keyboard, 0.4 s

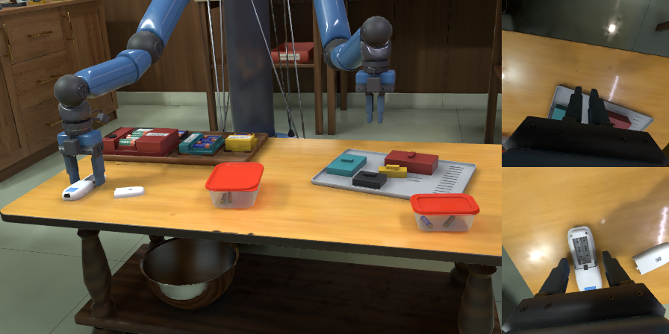R -437 484 1247, 0 100 -1, 96 0 -29, 62. L 303 413 1389, 0 100 -3, 95 -1 -32, 16. Base. Camera 505, -2 36 93, 100 6 0

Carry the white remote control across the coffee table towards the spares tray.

R> f2 s1 x40
